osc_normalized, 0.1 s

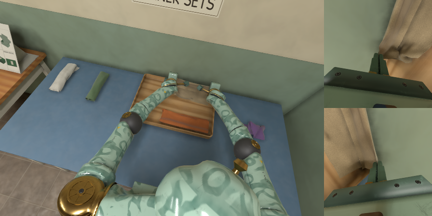R 804 -118 104, 83 0 -56, 56 0 83, 2. L 809 121 111, 84 0 -55, -55 -1 -84, 2. Base. Camera 103 70 874, 53 8 -85, 23 -97 5

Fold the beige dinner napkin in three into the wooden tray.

[-0.037, 0.001, 0.060, -0.001, 0.062, 0.000, 0.93, -0.042, -0.003, 0.056, -0.002, 0.062, 0.000, 0.98, 0.000, 0.000, 0.000]
